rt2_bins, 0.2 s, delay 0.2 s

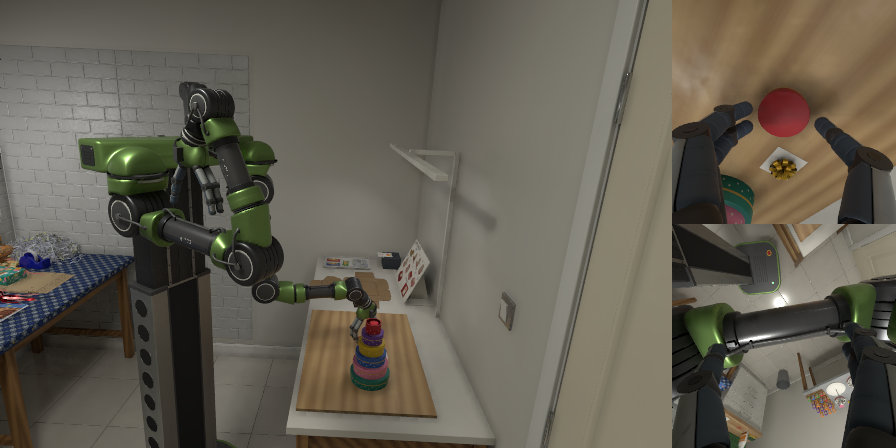R 272 -205 1519, 0 0 -100, 100 0 0, 126, tips 0 -75 146, 12 74 147, -12 74 147. L 398 526 847, 0 -1 -100, 49 87 -1, 68, tips 0 43 145, 12 -42 147, -12 -42 147. Base. Camera 1042 -834 1742, -49 83 -27, 85 52 4

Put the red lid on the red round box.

0 128 128 128 128 128 128 0 128 128 128 128 128 128 128 128 128 128 128 127 128 128 128 168 128 125 128 128 130 128 128 131 128 128 128 128
